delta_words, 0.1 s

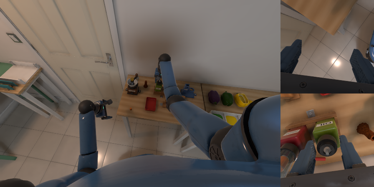R 156 720 595, 0 100 0, -97 0 23, 47. L -220 731 350, 24 90 36, 24 30 -92, 94. Base. Camera 864, 0 83 56, 100 0 0

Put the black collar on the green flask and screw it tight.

R up 1 ccw 30 L right 0
